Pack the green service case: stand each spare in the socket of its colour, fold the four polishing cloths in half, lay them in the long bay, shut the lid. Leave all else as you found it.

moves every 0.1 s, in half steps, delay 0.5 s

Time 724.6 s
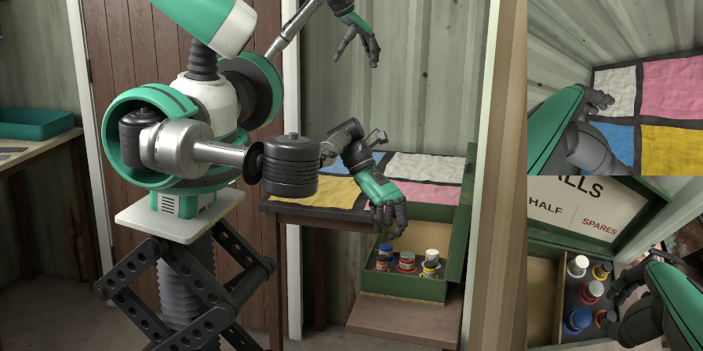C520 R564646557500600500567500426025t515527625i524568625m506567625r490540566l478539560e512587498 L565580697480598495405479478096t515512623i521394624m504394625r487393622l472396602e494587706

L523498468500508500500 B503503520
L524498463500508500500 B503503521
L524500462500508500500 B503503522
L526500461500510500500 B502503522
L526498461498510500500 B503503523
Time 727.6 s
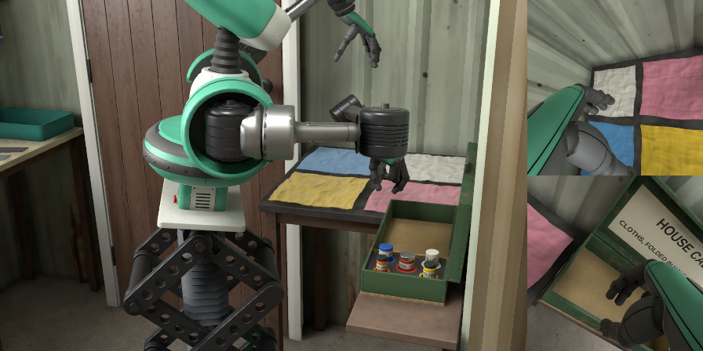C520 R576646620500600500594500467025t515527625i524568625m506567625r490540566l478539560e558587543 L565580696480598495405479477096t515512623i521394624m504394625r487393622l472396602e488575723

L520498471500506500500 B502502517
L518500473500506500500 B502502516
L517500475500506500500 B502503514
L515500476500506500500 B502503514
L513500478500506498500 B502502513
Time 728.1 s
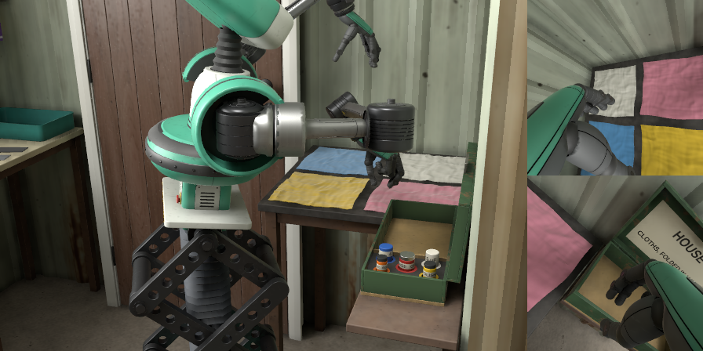C520 R575646630499600500597501474025t515527625i524568625m506567625r490540566l478539560e563587552 L565580697480598495405479478096t515512623i521394624m504394625r487393622l472396602e487573724

L512500481 B502501511
L510498481500504500500 B501501509
L509498486 B501501508
L507498488500502500500 B501501508
L506500490500502500500 B501501507
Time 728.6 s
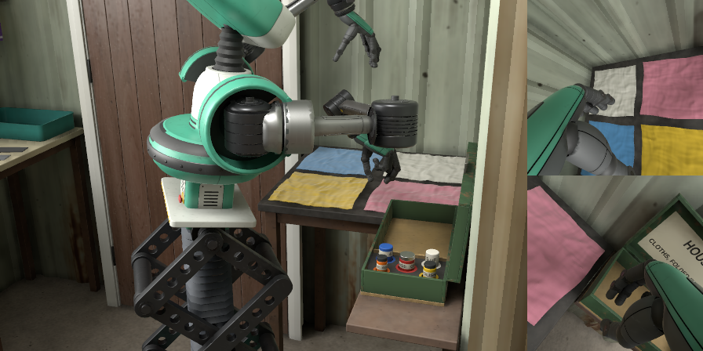C520 R573646637499600500598501480025t515527625i524568625m506567625r490540566l478539560e566587559 L565580697480598495405479478096t515512623i521394624m504394625r487393622l472396602e486571725

L506500492500502500500 B500501505
L505500495500502500500 B500501503
L501498496
hold
L500500498
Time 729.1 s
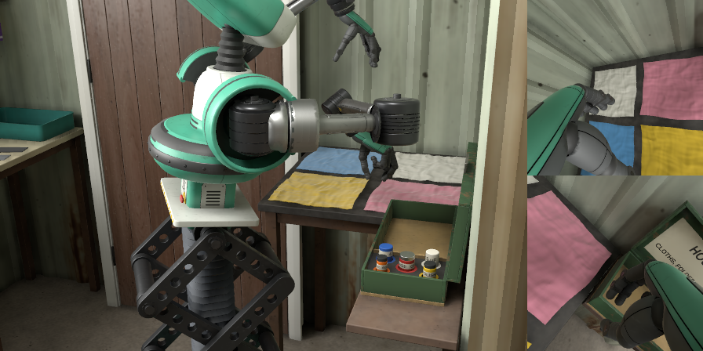C520 R573646641499600500598501482025t515527625i524568625m506567625r490540566l478539560e568587563 L565579697480598495405480477096t515512623i521394624m504394625r487393622l472396602e485570725

hold
hold
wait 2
Li501500500r500511501l500502501
Li502500500m501500500r500542494l502524507
Li502500500m502500500r502563467l506554496
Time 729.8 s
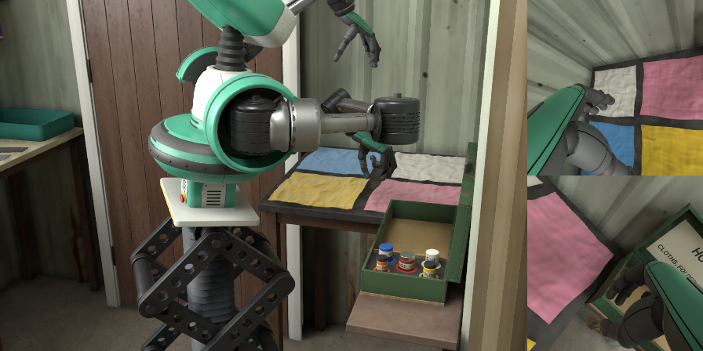C520 R572646642499600500599501484025t515527625i524568625m506567625r490540566l478539560e568587564 L565580697480598495405479478096t515512623i521394624m504394625r487393622l472396602e485570725

Lr503549448l507560468
Ll504537455
Ll501510466
Ll500500487
Lr500499495l501500495
Ll501499496
L499498502r500500498l500499497
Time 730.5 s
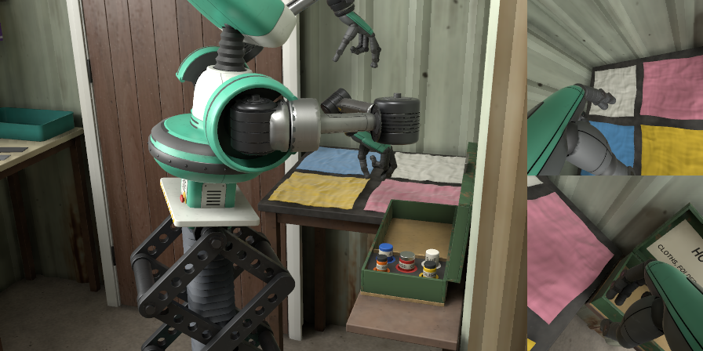C520 R572646642499600500599501483025t515527625i524568625m506567625r490540566l478539560e568587564 L565580697480598495405479478096t515512623i523394624m506394625r489458589l477452596e485570725

L497498507500498500500r500500499
L496496511498496500500
L496496517498492500500e486490501
L495494522496490499500e480488503
L492492527496490499500e476484502
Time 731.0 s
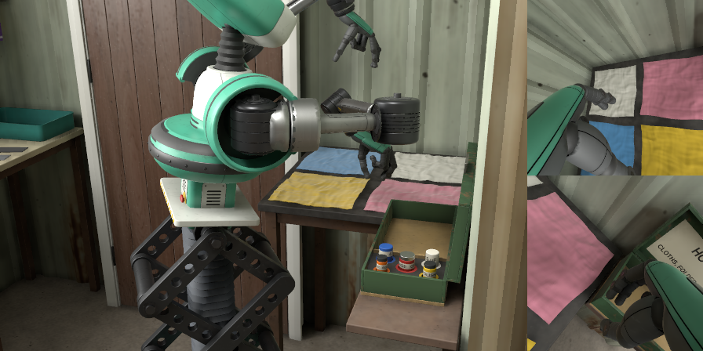C520 R572646642499600500599501483025t515527625i524568625m506567625r490540566l478539560e568587564 L565580697480598495405479478096t515512623i523394624m506394625r490460566l479461560e485570725

L491492533496488499500e474488502
L488492538494486499500e472492503
L487490542491484498500e466494504
L484492547489482496500e464490502
L481492552486482495500e462494503
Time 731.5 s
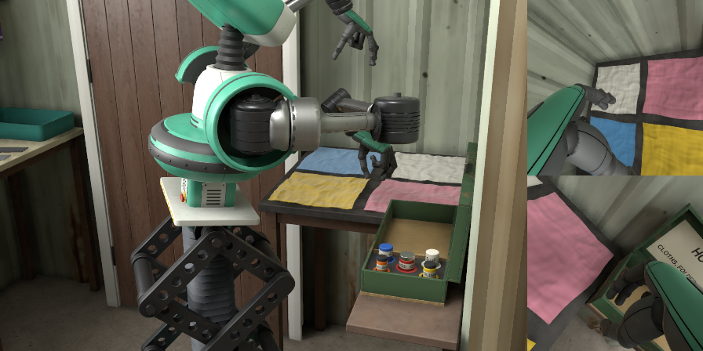C520 R572645642499600500599501483025t515527625i524568625m506567625r490540566l478539560e568587564 L564579701481598491406479473096t515512623i523394624m506394625r490460566l478461559e482569726

L480494556485480495500e460502503
L477494559482478494500e462502503
L475498561480478492500e455506502
L473500562477478491500e455512502
L473504562473476490500e457518502
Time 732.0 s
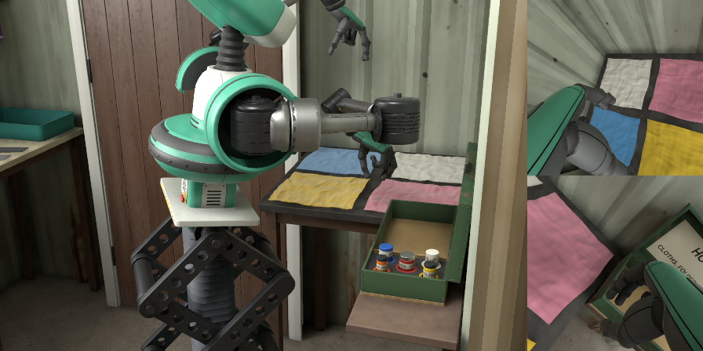C520 R572646642499600500599501484025t515527625i524568625m506567625r490540566l478539560e568587564 L561577711484597482410478461096t515512623i523394624m506394625r490460566l478461559e475566726

L475510559471476488500e459524501
L479514558468478487500e466530502
L482518556466480487500e469538501
L487524550464480486500e477540499
L494528543463482484500e482544500
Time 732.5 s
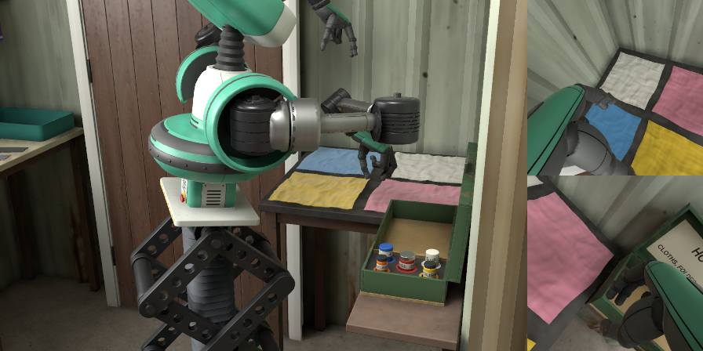C520 R572646642499600500599501484025t515527625i524568625m506567625r490540566l478539560e568587564 L555576726496592462418476449096t515512623i523394624m506394625r490460566l478461559e464567727

L500530535463484484500e488546501
L509534529461486484500e494542499
Re500504500 L520536522461490484500e507548503
L532540513463494484500e519554502
L548548503467498483500e531560501
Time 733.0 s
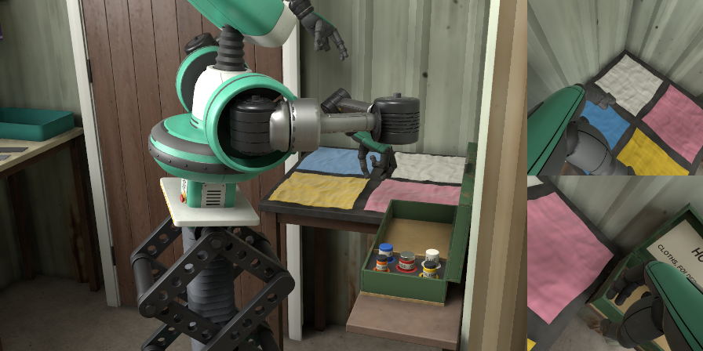C520 R572646642499600500599501484025t515527625i524568625m506567625r490540566l478539560e568587564 L551580739517576437425468442096t515512623i523394624m506394625r490460566l478461559e455575728

L564570493472504484500
L572578483489510486500e551554498
L576586472505516488500e554546495
L582594454518522490500e562540494
L587596441528530489500e567534488
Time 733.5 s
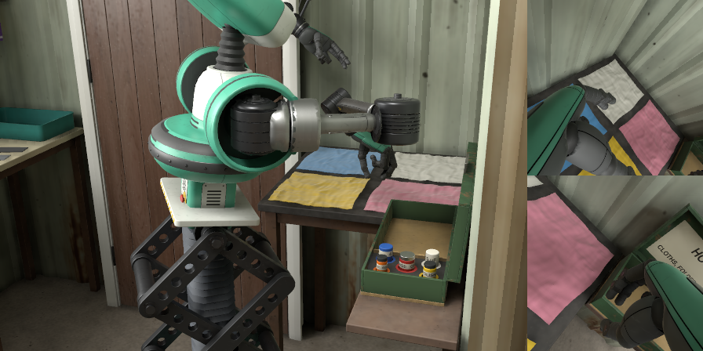C520 R572645642500600500599500484025t515527625i524568625m506567625r490540566l478539560e568587564 L554586745531553421426462445096t515512623i523394624m506394625r490460566l478461559e454586728

L588594430538534487500e573528487
L586586422544538488500e574520485
L583576417546540487500e574510483
L577564416548542487500e571502479
L570552420550542484500e567494478
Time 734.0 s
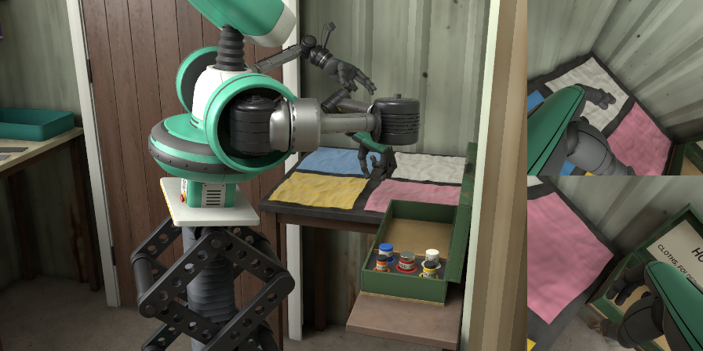C520 R572646642499600500599501483025t515527625i524568625m506567625r490540566l478539560e568587564 L572607739526543414416467457096t515512623i523394624m506394625r490460566l478461559e468600727

L563542426548540485500e563488479
L558532433548540487500e560484478
L552524441546538487500e556482477
L547516448544536486500e548480478
L541510455540532486500e542478480
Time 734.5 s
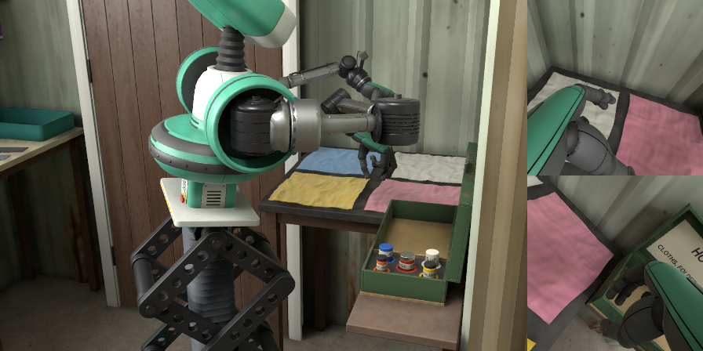C520 R572646642499600500599501483025t515527625i524568625m506567625r490540566l478539560e568588564 L596631717503574433401491486096t515512623i523394624m506394625r490460566l478461559e489604723

L535506465537528489500e539480481
L530500472533526490500e533480482
L526500478529522491500e525482486
L521498483523518493500e520482489
L515498486517514494500
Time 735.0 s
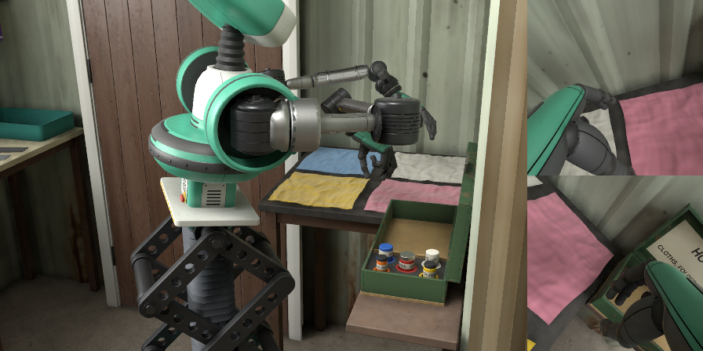C520 R572646642499600500599501483025t515527625i524568625m506567625r490540566l478539560e568587564 L609639702495595469402502520096t515512623i523394624m506394625r490460566l478461559e504600717

L510498491514510497500
L505498495
hold
hold
L500498500
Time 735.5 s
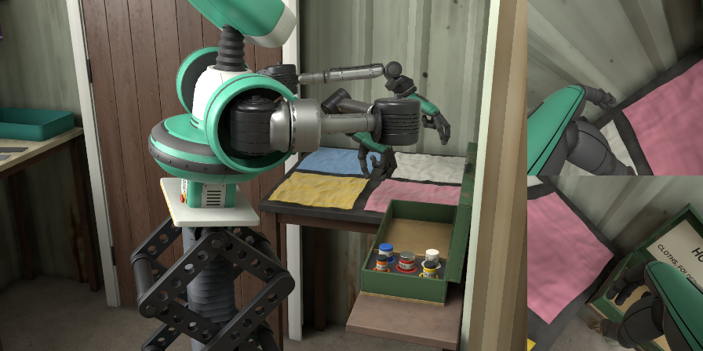C520 R572646642499600500599501484025t515527625i524568625m506567625r490540566l478539560e568588564 L617640697499600495408501540096t515512623i523394624m506394625r490460566l478461559e512595712

hold
Rt500497500i500502500m500503500 L500500500t500497501i500506501m500503500
R507500503t500492500i500508500m500508500 L500504498t500492501i500511501m500508500
R517502504500502500500t500487500i500512500m500513500 L500512498t500488501i500514501m500512500
R529504508 L500518498t500488500i501512500m500512500
R535506510500502500500 L500524498502500500500t500489500i501511500m500512500
R542506511500504500500 L498528499t500488500i500510500m500512500
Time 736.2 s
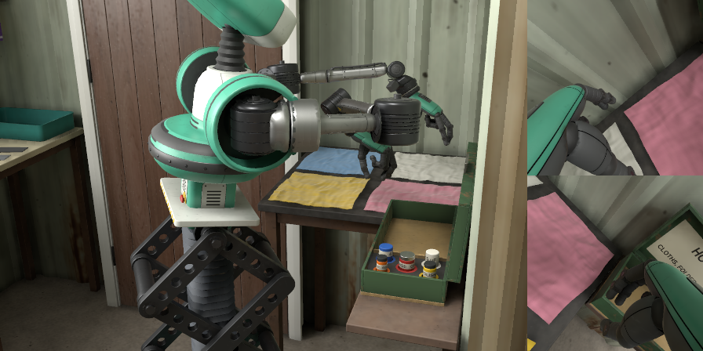C520 R572646642499600500599501484025t515527625i524568625m506567625r490540566l478539560e568588564 L618639697500600500410500543096t515512623i523394624m506394625r490460566l478461559e514594711

R546506512 L498532499t500493500i500504500m500510500
R548508513500504498500 L498532499500500498500t500495500i500503500m500505500
R548508513500504498500 L499534496m500501500
R548508513502504500500 L500532498t500492499i500505499m500503499r500500499l501500499
R546508512502504500500 L499532496t499500500i500501500m501500500r499500500l501500500
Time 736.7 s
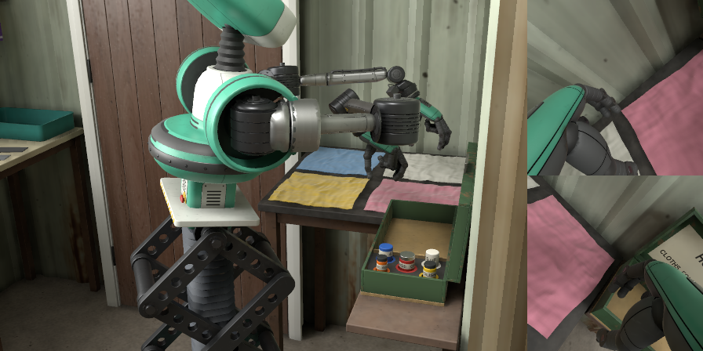C520 R579647644499600500598501482051t515514625i524580625m506580625r490540566l478539560e568588565 L618644696500600500410500543067t515495624i524415626m506412625r490460566l478461559e514596711

R542512511 L497532497t500494500i500503500m500504500r500500499
R537516510500504498500 L497532497t500502500i500498500m500500501r500500501l500500501
R527526508 L498532499t500501500
R515536505 L500532498m500498500e503506495
R507544503 L500532500
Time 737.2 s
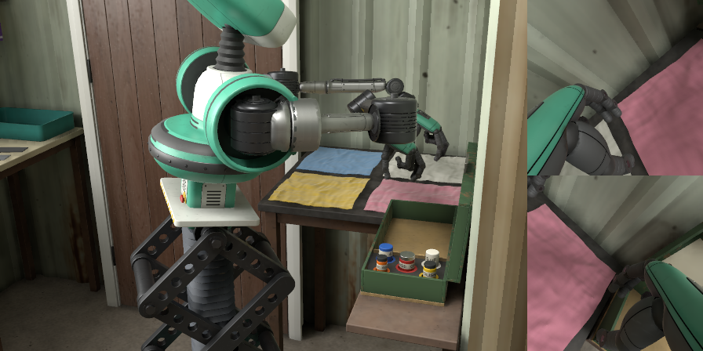C520 R591649647499600500598501478052t515513625i524580625m506581625r490540566l478539560e567588568 L618652696500600500410500543050t515485624i524422625m506420625r490460566l479461559e513600711

R502546500 L500532498
R500548500 L500534498
R500550500 L500532500
R500544500 L500528500
R500534500 L500522500
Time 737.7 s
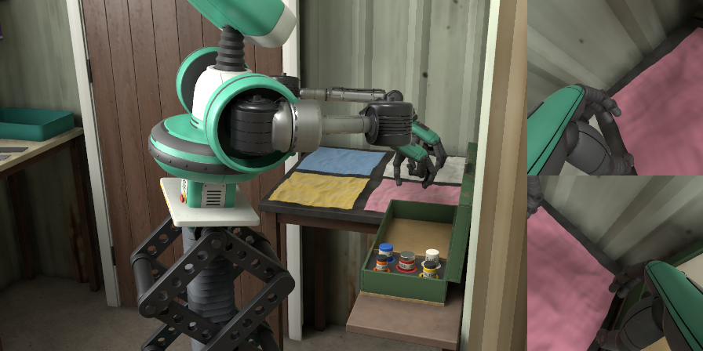C520 R599656649500600499597500476052t515513625i524580625m506581625r490540566l478539560e566591572 L617661695500600500410500543052t515486624i524420625m506420626r490460566l479461560e513603710

R500524500 L500516500
R498518499 L500510500
hold
R500502500
L498500500
